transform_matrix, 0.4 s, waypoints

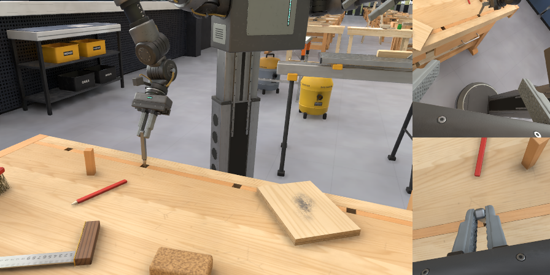R 352 -565 107, 44 -42 -79, -70 -71 -1, 13. L 482 71 465, -21 -74 -63, -97 8 23, 110. Camera 1286 -768 485, -85 37 -38, 39 92 2
right matrix: 0.560 -0.704 0.437 0.352 -0.561 -0.711 -0.424 -0.565 0.609 -0.008 -0.793 0.107; gripper: 0.013
left matrix: 0.123 -0.970 -0.211 0.482 -0.664 0.078 -0.744 0.071 0.737 0.232 -0.634 0.465; gripper: 0.110

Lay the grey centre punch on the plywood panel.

right matrix: 0.558 -0.706 0.436 0.352 -0.561 -0.709 -0.429 -0.565 0.612 -0.005 -0.791 0.144; gripper: 0.000
left matrix: 0.124 -0.970 -0.211 0.482 -0.664 0.077 -0.744 0.072 0.738 0.232 -0.634 0.465
